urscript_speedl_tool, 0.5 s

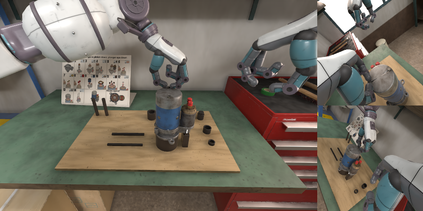R 249 138 307, 0 100 0, -52 0 86, 12, tips 24 36 134, 26 81 136, 9 54 93. L 35 198 443, -2 100 0, -99 -2 11, 0, tips 24 -43 133, 27 -70 135, 9 -55 79. Base. Camera 436, 0 52 86, 100 0 0

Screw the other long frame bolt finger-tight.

speedl(in_tool([0.000, 0.000, 0.000, 0.00, 0.00, 0.00]), a=5) # right
rq_move(229) # right
set_thumb([0.000, 0.000, 0.000]) # right
set_index([0.000, 0.000, 0.000]) # right
set_middle([0.000, 0.000, 0.000]) # right
speedl(in_tool([0.000, 0.008, -0.002, -0.01, 0.01, -1.53]), a=5) # left
rq_move(247) # left
set_thumb([0.002, 0.004, 0.000]) # left
set_index([-0.002, -0.009, 0.000]) # left
set_middle([0.000, 0.005, 0.020]) # left
set_base([0.000, 0.000, 0.000])
